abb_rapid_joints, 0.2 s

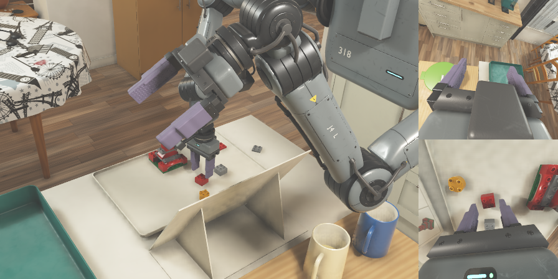R joints 17 76 -72 108 -39 -27 -87, 227 -417 55, 0 0 -100, 22 -98 0, 48. L joints 51 -10 -16 101 5 -98 14, 659 52 639, 79 -20 -58, -12 -98 17, 94. Torso joints 681. Base. Camera 939 553 984, -50 -66 -56, -81 59 3
T_ROB_R: MoveAbsJ [16.8,76.3,-71.7,107.6,-39.4,-27.1,-87.1], vmax, fine, tool0;
T_ROB_R: g_MoveTo 48.4;
T_ROB_L: MoveAbsJ [50.6,-10.2,-15.8,101.1,4.7,-97.8,14.5], vmax, fine, tool0;
T_ROB_L: g_MoveTo 94.0;
Set_torso [680.9];
Set_base [0.0,0.0,0.0];

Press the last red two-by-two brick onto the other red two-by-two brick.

T_ROB_R: MoveAbsJ [16.7,74.9,-71.9,105.6,-38.7,-26.9,-88.1], vmax, fine, tool0;
